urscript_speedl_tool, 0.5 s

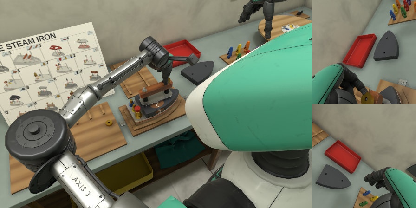R 319 352 651, 0 100 0, -45 0 89, 96, tips 15 -12 123, 21 106 124, 4 106 125, -13 107 122, -28 104 102. L 29 504 571, 1 100 5, -22 5 -97, 9, tips 15 -30 124, 15 -64 125, 6 -44 65, -9 -41 57, -21 -40 52. Base. Camera 655, -1 75 67, 100 2 0

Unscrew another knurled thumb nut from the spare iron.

speedl(in_tool([0.000, 0.000, 0.000, 0.00, 0.00, 0.00]), a=5) # right
rq_move(0) # right
set_thumb([0.000, 0.000, 0.000]) # right
set_index([0.000, 0.000, 0.000]) # right
set_middle([0.000, 0.000, 0.000]) # right
set_ring([0.000, 0.000, 0.000]) # right
set_little([0.000, 0.000, 0.000]) # right
speedl(in_tool([-0.001, 0.000, -0.001, -0.01, -0.10, -2.11]), a=5) # left
rq_move(255) # left
set_thumb([0.000, 0.000, 0.000]) # left
set_index([0.000, 0.000, 0.000]) # left
set_middle([0.000, -0.002, -0.003]) # left
set_ring([-0.001, -0.005, -0.002]) # left
set_little([-0.001, -0.002, -0.001]) # left
set_base([0.000, 0.000, 0.000])
